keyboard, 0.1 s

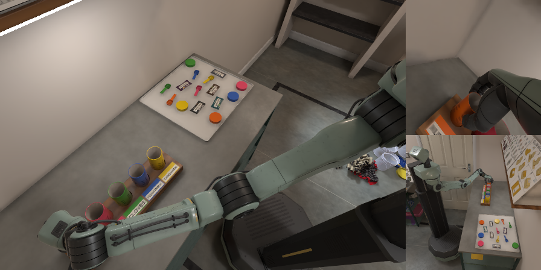R -361 711 102, -13 99 8, -92 -15 36, 51, tips 20 19 149, 31 89 150, 8 90 151, -14 51 68. Base. Camera 822, 3 83 56, 100 -4 0

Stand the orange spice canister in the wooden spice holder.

> thumb 0 -1 0 middle 0 1 0
